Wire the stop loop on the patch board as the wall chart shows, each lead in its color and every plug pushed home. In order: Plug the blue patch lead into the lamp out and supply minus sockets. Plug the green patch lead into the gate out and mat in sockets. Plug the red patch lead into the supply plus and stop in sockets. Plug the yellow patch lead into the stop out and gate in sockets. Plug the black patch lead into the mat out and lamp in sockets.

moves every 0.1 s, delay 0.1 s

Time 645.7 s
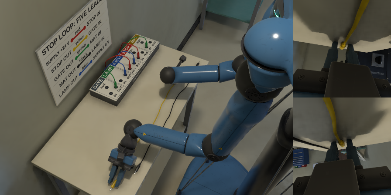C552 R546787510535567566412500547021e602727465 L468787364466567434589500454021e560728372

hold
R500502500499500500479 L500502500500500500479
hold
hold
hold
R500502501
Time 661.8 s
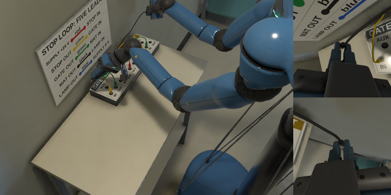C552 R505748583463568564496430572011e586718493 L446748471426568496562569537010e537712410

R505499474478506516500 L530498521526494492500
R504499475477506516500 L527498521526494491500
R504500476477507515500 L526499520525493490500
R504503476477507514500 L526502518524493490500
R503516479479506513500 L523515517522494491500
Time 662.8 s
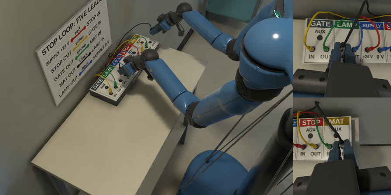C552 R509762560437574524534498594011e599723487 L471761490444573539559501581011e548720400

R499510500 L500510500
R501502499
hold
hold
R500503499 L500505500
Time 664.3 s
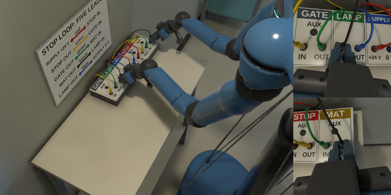C552 R508773560436574523534500594011e598723487 L471773490445573540558499581011e547720401

R500509500 L500508500
R500511500 L500510500
R500513500 L500512500
L500512500
L500508500
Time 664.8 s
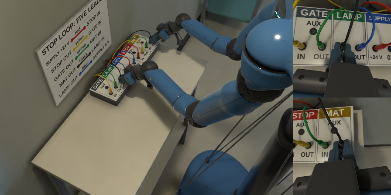C552 R508775560435573524534499594011e598723487 L471774490444572541558499581011e547720401

R500503500 L500503500
R500499500 L500499500
R500498500 L500498500
hold
hold
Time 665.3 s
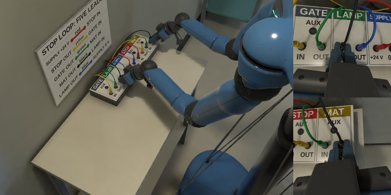C552 R508775560437574523534500594011e598723487 L471775490445573540558499581011e547720401

hold
R500498499500500500514 L501498500500500500514
R500498499500500501510 L501498500500500500510
hold
hold
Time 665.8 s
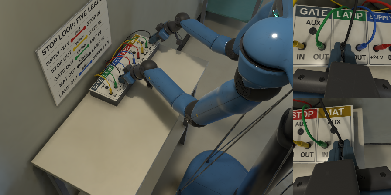C552 R508775560437574523534500594011e598723487 L471775490445574540558500581011e547720401

R501499499500500500500
L500500499
hold
L500500500500500500506
hold
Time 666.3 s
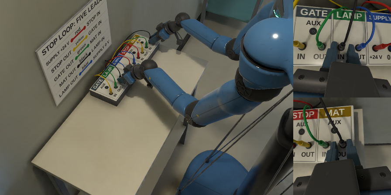C552 R508774560436574523534500594021e598723487 L471774490445573540558499581025e547720401

hold
R500499500 L500500499
hold
hold
hold
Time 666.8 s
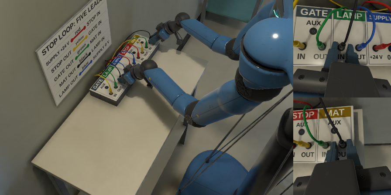C552 R508774560436574523534500594021e598723487 L471774490445573540558499581021e547720401

R507492498 L506492496
R515483495 L513483491
R525473493 L520473484
R532465492 L524465478
R535462493 L525463474
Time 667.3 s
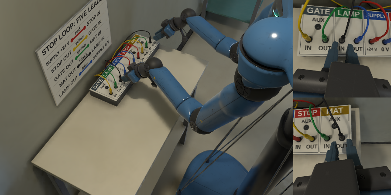C552 R516765558436574523534500594021e603725483 L478765485445573540558499581021e551723395

R533465495 L523465475
R526473498 L517473480
R517482500 L510483486
R508492501 L504492493
hold
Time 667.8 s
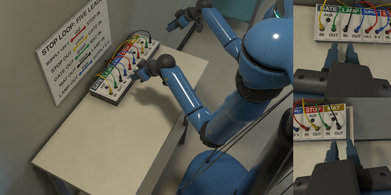C552 R530750556436574523534500594021e610727478 L487750474445573540559499581021e559727384

L500500500
hold
hold
hold
R500499499
hold
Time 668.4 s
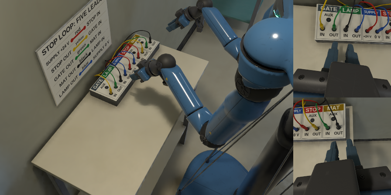C552 R530750556436574523534500594021e610727478 L487750474445573540558499581021e559727384

hold
hold
hold
hold
hold
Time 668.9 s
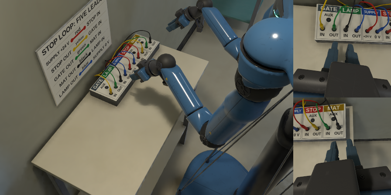C552 R530750556436574523534500594021e610727478 L487750474445573540558499581021e559727384

hold
hold
hold
hold
hold
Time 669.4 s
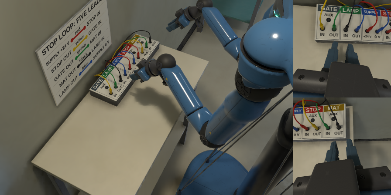C552 R530750556436574523534500594021e610727478 L487750474445573540558499581021e559727384

done
